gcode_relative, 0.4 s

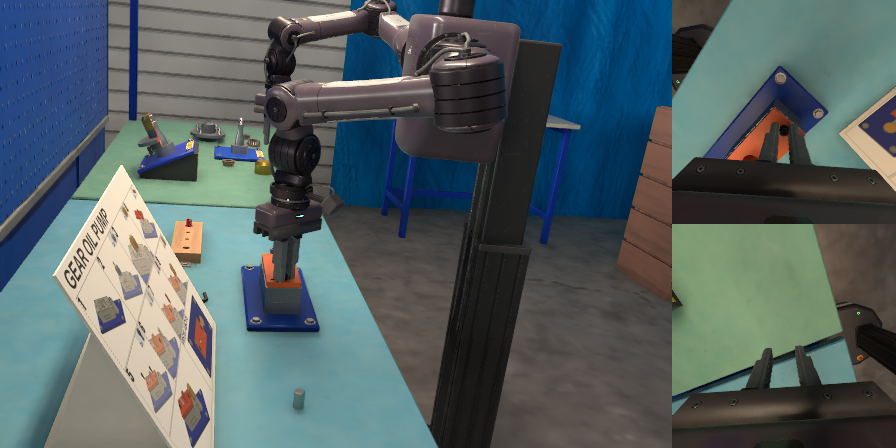R 422 -375 1004, 0 0 -100, -99 15 0, 29. L 338 352 924, 0 0 -100, 69 73 0, 12. Base. Camera 303 1373 1343, -4 -95 -30, -99 1 11

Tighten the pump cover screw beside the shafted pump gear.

T2 G91 G1 X0.0 Y-0.2 Z-0.3 A0.0 B-0.1 C-50.5 S0.0
